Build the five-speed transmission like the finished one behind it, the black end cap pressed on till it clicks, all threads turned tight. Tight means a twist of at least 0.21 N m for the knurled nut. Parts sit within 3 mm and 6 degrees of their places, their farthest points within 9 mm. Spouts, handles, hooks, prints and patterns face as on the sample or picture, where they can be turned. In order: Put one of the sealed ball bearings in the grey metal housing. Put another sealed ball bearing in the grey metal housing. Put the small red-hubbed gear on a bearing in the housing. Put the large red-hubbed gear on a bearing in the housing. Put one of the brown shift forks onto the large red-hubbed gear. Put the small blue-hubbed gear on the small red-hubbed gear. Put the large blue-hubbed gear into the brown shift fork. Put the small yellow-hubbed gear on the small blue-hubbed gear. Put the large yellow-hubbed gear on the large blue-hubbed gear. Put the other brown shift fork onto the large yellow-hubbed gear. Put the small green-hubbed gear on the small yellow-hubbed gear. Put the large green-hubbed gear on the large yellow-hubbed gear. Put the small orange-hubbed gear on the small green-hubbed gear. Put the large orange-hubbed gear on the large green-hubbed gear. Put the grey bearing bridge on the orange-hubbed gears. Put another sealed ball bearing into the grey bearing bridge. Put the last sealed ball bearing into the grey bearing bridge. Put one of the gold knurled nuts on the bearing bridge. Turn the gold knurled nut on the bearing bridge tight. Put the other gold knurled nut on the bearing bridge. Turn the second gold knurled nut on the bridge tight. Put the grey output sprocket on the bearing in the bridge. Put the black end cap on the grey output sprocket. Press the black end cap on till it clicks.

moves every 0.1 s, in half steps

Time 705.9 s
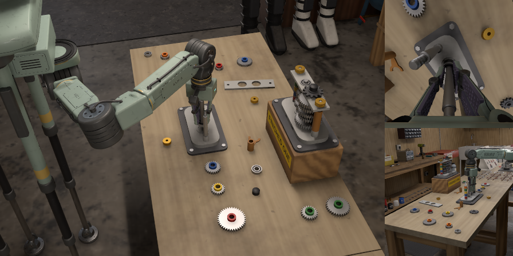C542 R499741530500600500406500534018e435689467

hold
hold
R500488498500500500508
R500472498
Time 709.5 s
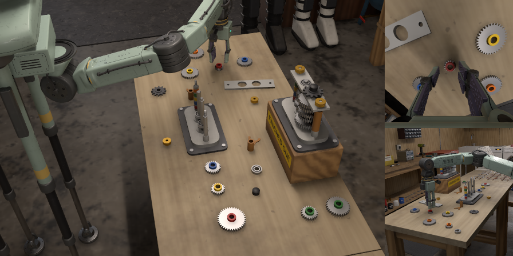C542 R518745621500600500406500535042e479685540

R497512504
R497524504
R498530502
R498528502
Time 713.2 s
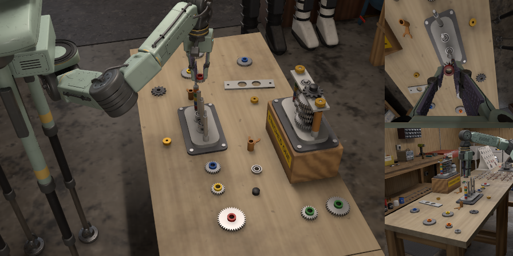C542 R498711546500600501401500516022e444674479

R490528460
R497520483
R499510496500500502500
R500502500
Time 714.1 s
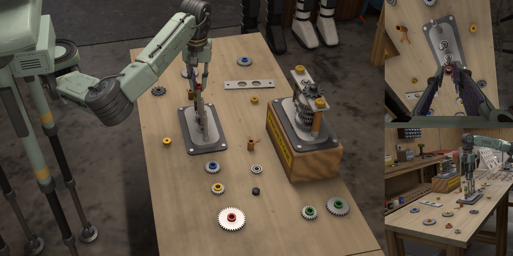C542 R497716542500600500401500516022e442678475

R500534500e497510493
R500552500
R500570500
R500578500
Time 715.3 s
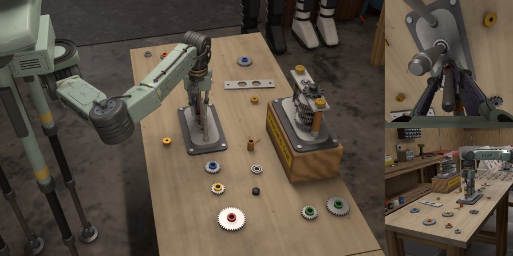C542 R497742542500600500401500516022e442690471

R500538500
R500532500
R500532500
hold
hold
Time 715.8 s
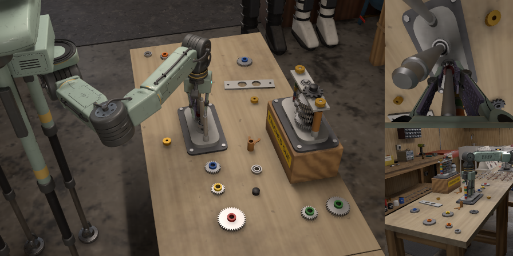C542 R497744542501600500401501516022e442692471

R500518500
R500506500
R500502500
R500500500500500500510
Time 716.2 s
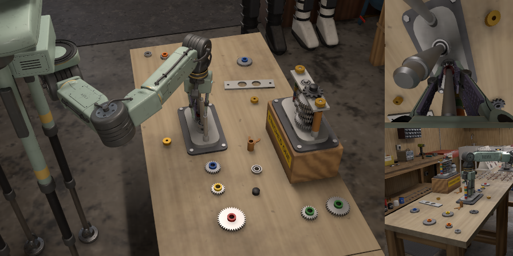C542 R497744542500600500401500516022e442692471

R500500500500500500509e498492500
hold
hold
R500498500
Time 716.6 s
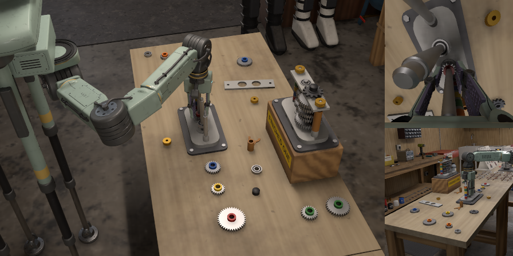C542 R497744542500600500401500516031e442691471

R500488500
R500472500
R500446500
R500422500e498462510
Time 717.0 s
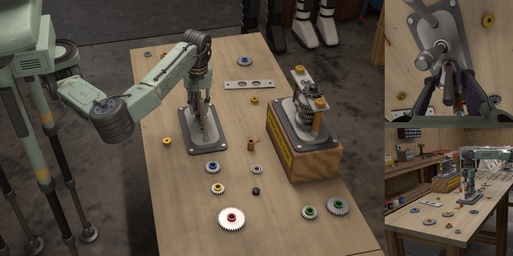C542 R497738542500600500401500516031e442688471

R500408500e496454512
R500402498e495448515
R501418496
R502438488
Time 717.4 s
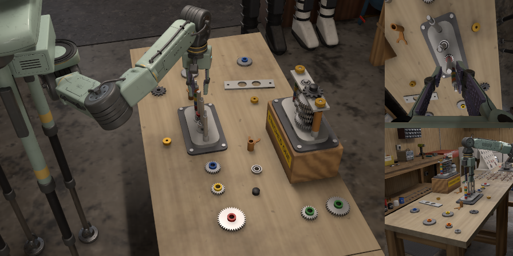C542 R497719542500600500401500516031e441679474

R508454461500502500500
R513466431500504500511e472494483
R517480408500504500500e463502476
R520490398500504500500e464510474
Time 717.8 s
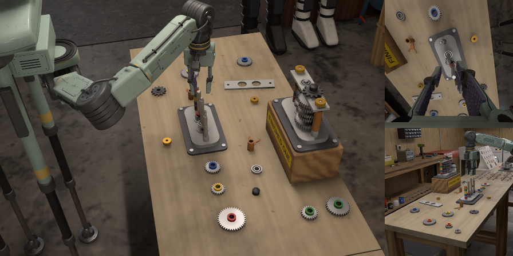C542 R500711529500600501402500518035e436678471

R521498392500506500500e457498477
R519502392498506500500e454482483
R519504392498506500500e464490486
R521508392498506500500e474508486
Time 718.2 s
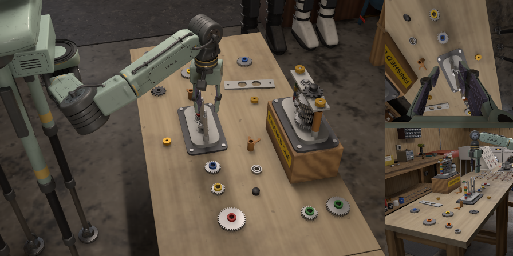C542 R504711507500600501402500522042e427677467

R522516390500506500500e482518485
R521520394498506500500e486516488
R519524394498506500500e490520488
R520526398498506500500e495516493
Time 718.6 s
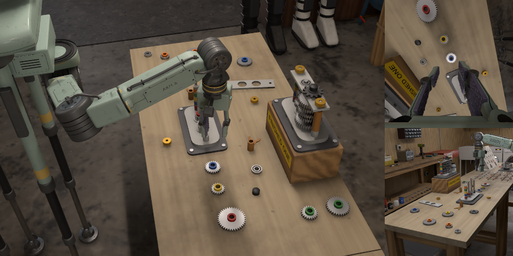C542 R508715484500600501403500526042e424681464

R520534398498508500500e499520494
R520538398498508500500e505524495
R520544400498506498500e507526495
R519550406498504498500e509524497
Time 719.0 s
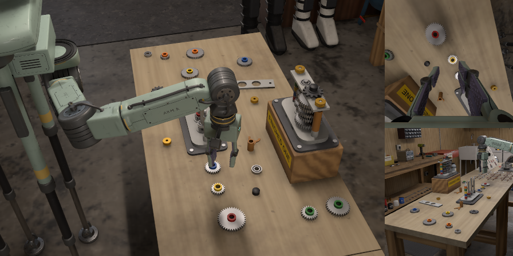C542 R512723462500600501405499531042e425685463

R519560410498504500500e512530500
R517566420498504500500e516530501
R514572435498504500500
R512572453498504500500
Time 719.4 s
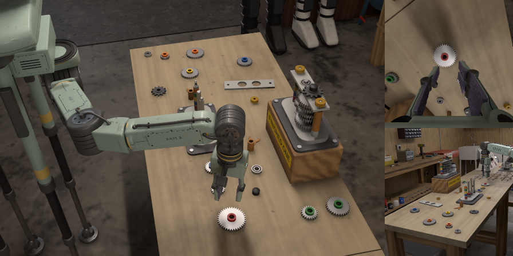C542 R515736445499600501406499534042e429692463

R508558475
R506540491498502498500
R502518498
R500506500
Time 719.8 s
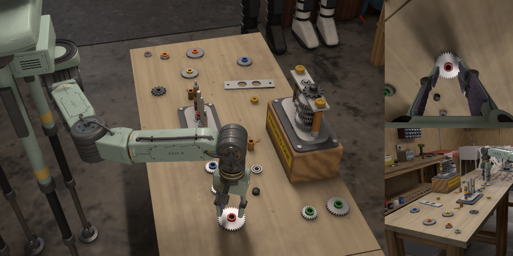C542 R516745441500600500406500535042e429697462

hold
hold
R504506503
R505512505
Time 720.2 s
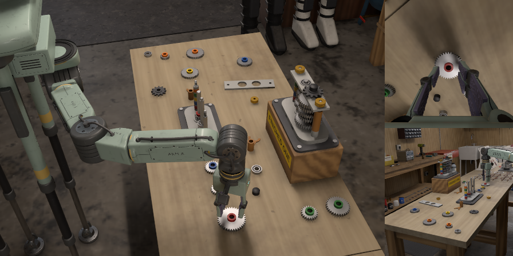C542 R517746441500600500406500535042e429697462

R503524505
R502530502
R500528500
R500518500
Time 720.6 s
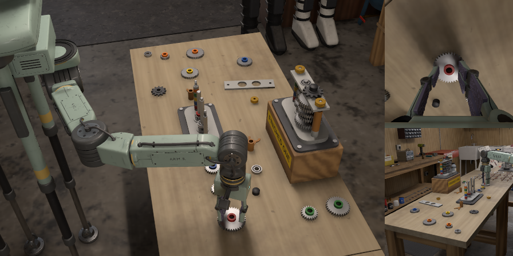C542 R517751442500600500406500535042e429700462

R500508500
hold
R500500502500500500470
hold
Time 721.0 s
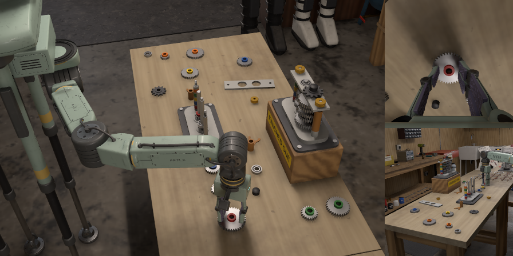C542 R517752442500600500406500535041e429701462

R500500500
hold
hold
hold
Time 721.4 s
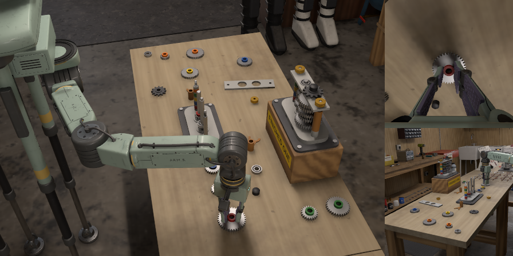C542 R517752442500600500406500535023e429701462

hold
hold
R500498500
R500488500
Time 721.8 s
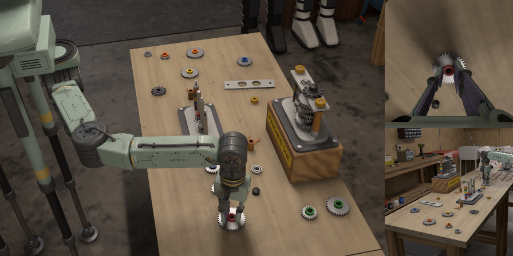C542 R517752442500600500406500535023e429701462

R500474502e502480502
R499448508e501466504
R497424518e499458506
R494410536e495456505
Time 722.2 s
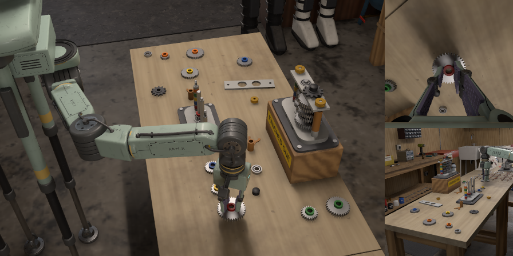C542 R517740444500600500406500535023e429695462

R490408549e491456505
R486414563e487456504
R484422572
R483430580
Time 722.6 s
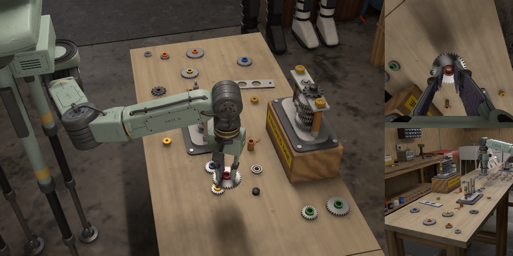C542 R514723458501600500406501535023e426686463

R482436584
R482444588e493468507
R481450594e494466509
R481456596e498472510
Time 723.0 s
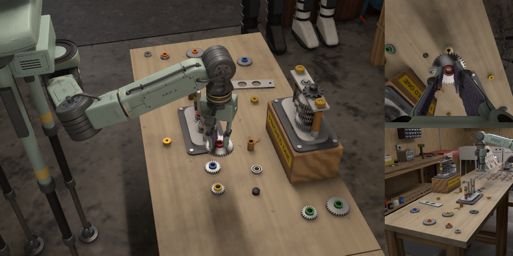C542 R510712477500600499406500535023e425680464

R480462600e502476511
R480468600e506478511
R482472602e510478514
R481478604502498500500e514480514
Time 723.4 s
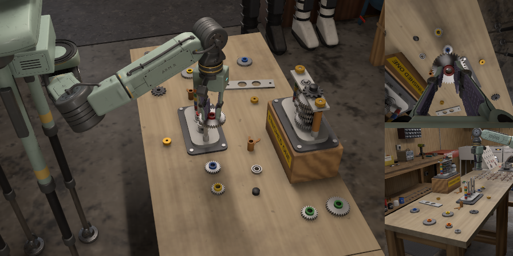C542 R506706498500600499406501535023e426675467

R480486602e518484515
R479492604e520484517
R479500604e523484520
R481512592e525490518
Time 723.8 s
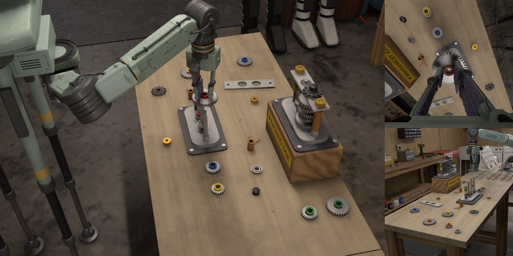C542 R501705520500600500406500534023e429671470

R485522579e522498514
R492526549e515504506
R496522528e510506502
R498512510e502504498
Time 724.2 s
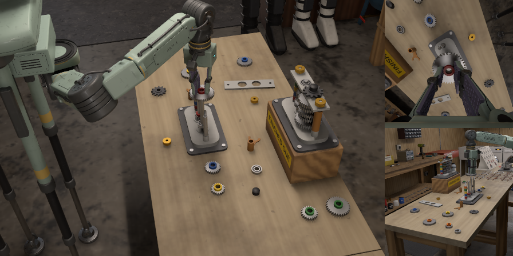C542 R499710529500600500406500534023e433671472

hold
hold
hold
R500506500500502500500
R500516500
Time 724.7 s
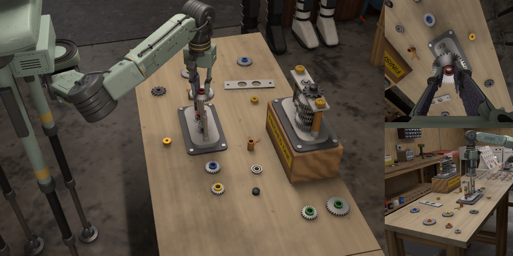C542 R499711530500600500406500535023e433672472

R500524500
R500526498
R498530500
R498536500e499514494
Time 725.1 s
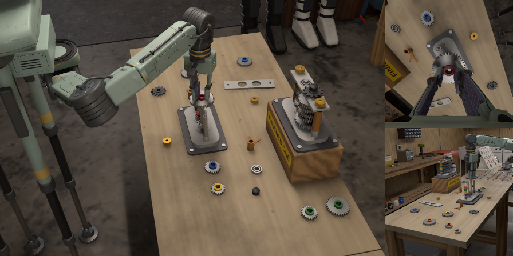C542 R499717530500600500406500535023e433675471

R500556500e499520492
R500574500e502530488
R500582500e502536486
R500574500e502534488
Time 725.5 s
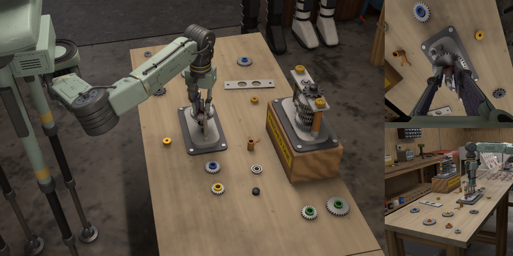C542 R499732530500600500406500535023e433681468

R498556500e503528492
R500536500500500500510e503516496
R500516500500500500508
R500504500
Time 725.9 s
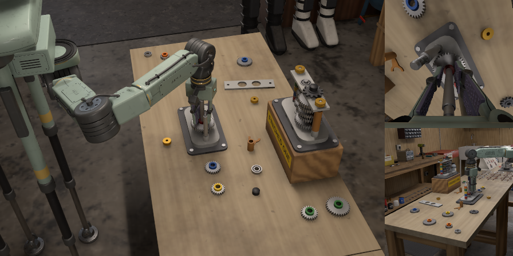C542 R499740530500600500406500535029e434685467

hold
hold
R500494500
R500486500
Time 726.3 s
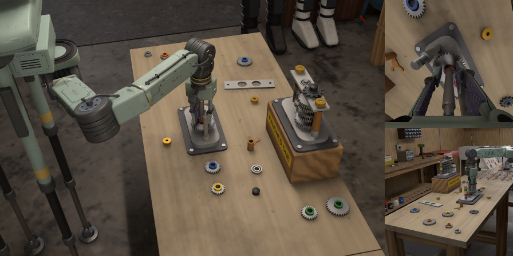C542 R499740530500600500406500535031e434684467

R500488500
R500494500
hold
R500498500500500500488
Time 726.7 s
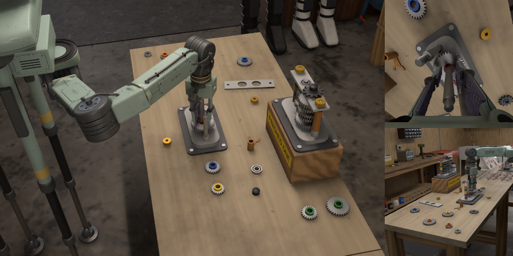C542 R499738530500600500406500535031e434684467

hold
hold
hold
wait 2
R500506500
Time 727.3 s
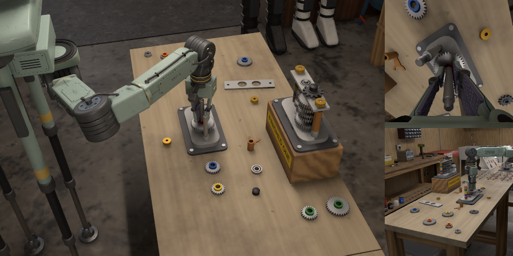C542 R499738530500600500406500535019e434684467

R500514500
R500520500
R500528500
R500536500
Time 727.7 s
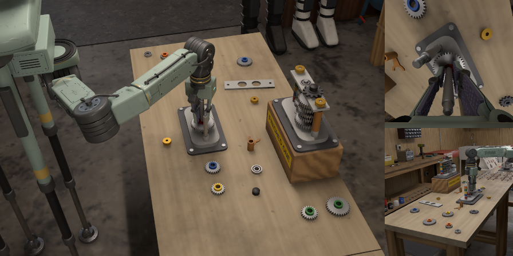C542 R499740530501600500406501535019e434685467

R500540500
R500536500
R500532500
R500532498
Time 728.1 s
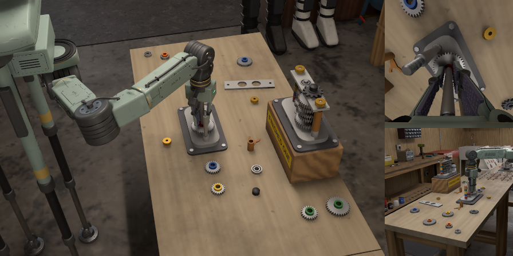C542 R499742530501600500406501535019e434687467

hold
R500532498500500502497
R500532500500500502496
R500532500500500502509
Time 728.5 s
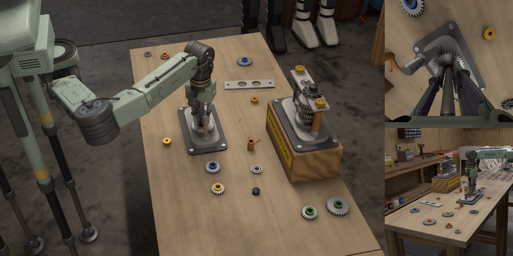C542 R499742530501600500406501535017e434687467

hold
hold
hold
R502516498e498498500
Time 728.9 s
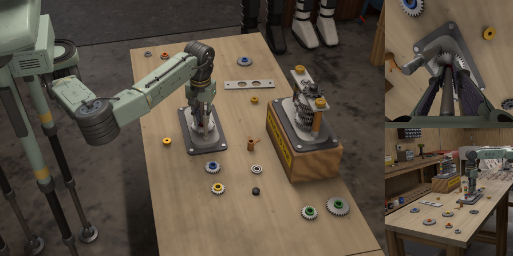C542 R499742530501600500406501535018e434687467

R502500498500502502508
R500488498
R498470500500500500500
R500444500
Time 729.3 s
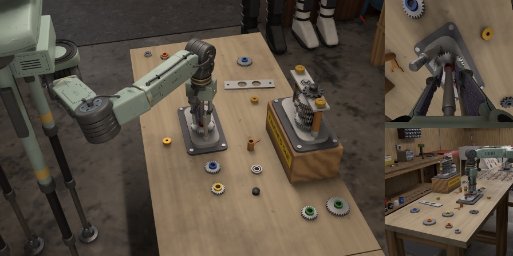C542 R499740529500600500407500536026e434685467

R502420500e494460509
R500406500e494452513
R498406500e495454515
R499426506500508500500e499462516
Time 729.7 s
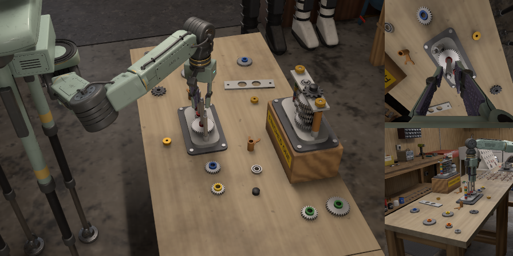C542 R499721529500600500406500535026e433676470

R498452512500516500500e502472514
R496470526500526500500e503472517
R494476538500532500514
R491482545500536500500e517484519
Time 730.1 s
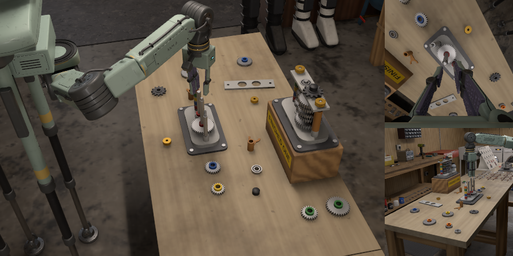C542 R498713534500600500414500551028e434669474

R490488549500538500500e525496518
R490494549502538500500e525498518
R490496551502538500500e525498518
R489498553500538500500e529502521
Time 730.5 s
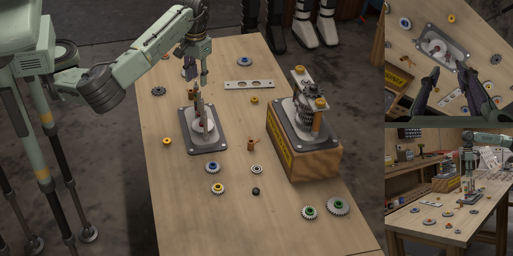C542 R496711545500600500431500573040e439668477

R490502551500538502500e527498523
R490502551500538500500e527500523
R489500553500538500500e531502523
R490504551502538500500e527500523
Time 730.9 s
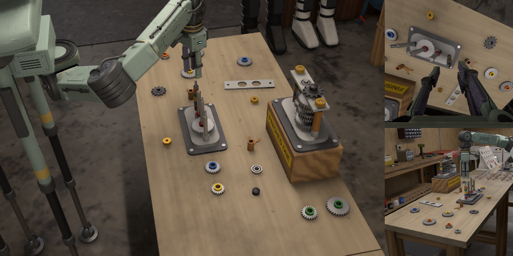C542 R494711556500600500454500589040e445668482

R490512547502538500500e525504520
R491520545500538500500e529514519
R491526543500536500500e527512519
R492534539500538500500e526516516
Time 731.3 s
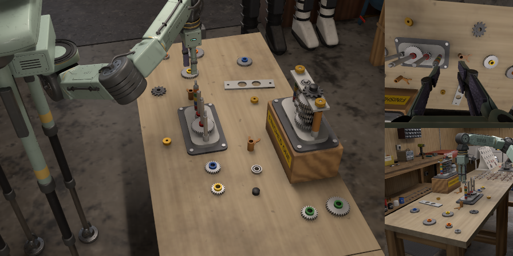C542 R492715566500600500480500598040e451670487

R493538533502538500500e526526512
R495542532502538500500e522520512
R496544528500536500500e515508510
R494546523500538500500e517518509
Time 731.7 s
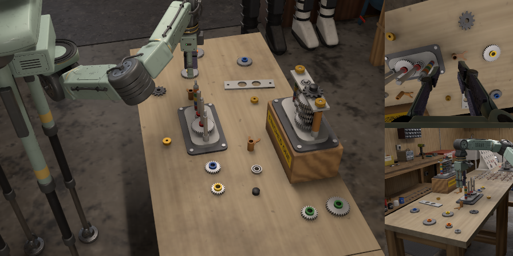C542 R491723572500600500507500600040e455673490

R495546519500538500500e521534505
R497548516502536500500
R498550514500536500500
R496546510500534500500
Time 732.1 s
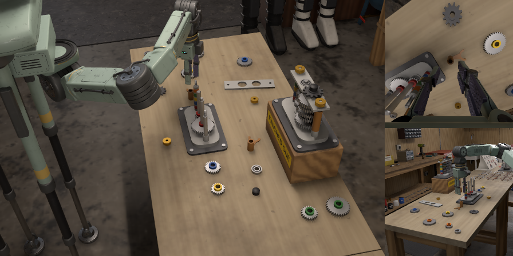C542 R490733576500600500534500594040e459678491

R497540506500530500500
R500530502500524500500
R500520500502514500500
R500510500502506500500
